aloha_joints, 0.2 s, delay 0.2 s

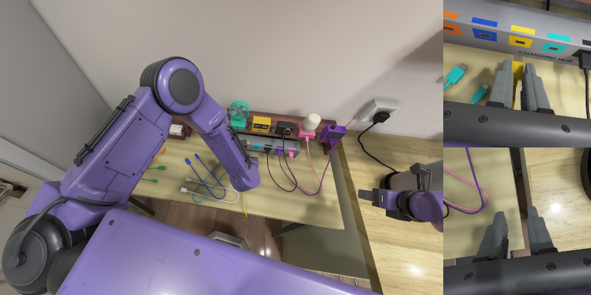R joints 55 109 109 136 59 57 14, 401 -388 147, 43 5 -90, 12 -99 0, 28. L joints 114 -11 36 110 27 75 128, 490 25 58, 76 10 -64, 12 -99 0, 16. Torso joints 826. Base. Head 16 57. Camera 117 19 679, 52 15 -84, 28 -96 0
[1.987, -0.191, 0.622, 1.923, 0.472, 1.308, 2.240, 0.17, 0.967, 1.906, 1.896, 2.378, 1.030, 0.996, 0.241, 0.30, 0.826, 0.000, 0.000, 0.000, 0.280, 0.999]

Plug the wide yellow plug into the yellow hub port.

[1.982, -0.178, 0.614, 1.906, 0.468, 1.286, 2.230, 0.01, 0.966, 1.905, 1.897, 2.378, 1.029, 0.997, 0.241, 0.30, 0.826, 0.000, 0.000, 0.000, 0.279, 0.999]
